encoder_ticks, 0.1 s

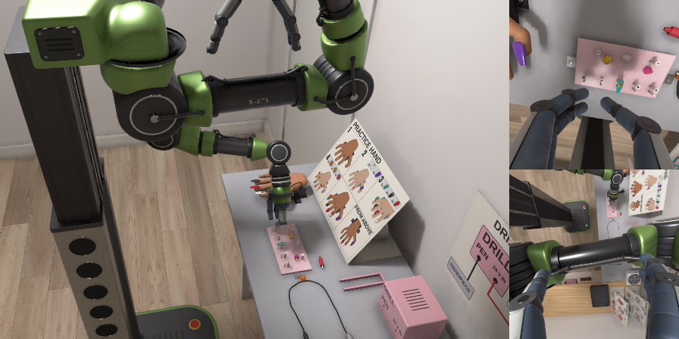R joints -5 81 125 -4 115 2, 277 -198 1628, 0 0 -100, 100 0 0, 126, tips 0 -75 146, 12 74 147, -12 74 147. L joints -15 -1 86 37 -77 104, 433 68 878, -6 5 -100, 7 -100 -5, 17, tips 0 18 145, 12 -16 146, -12 -16 147. Torso joints 808. Base. Camera 88 -982 2021, 19 74 -65, 98 -22 3
1991,2965,3466,2008,3354,2076,126,0,-75,146,12,74,147,-12,74,147,1880,2038,3022,2465,1177,3231,17,0,18,145,12,-16,146,-12,-16,147,808,0,0,2048

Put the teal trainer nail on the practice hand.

1991,2965,3466,2008,3354,2075,126,0,-75,146,12,74,147,-12,74,147,1814,2059,2963,2461,1268,3242,17,0,18,145,12,-17,147,-12,-16,147,808,0,0,2048
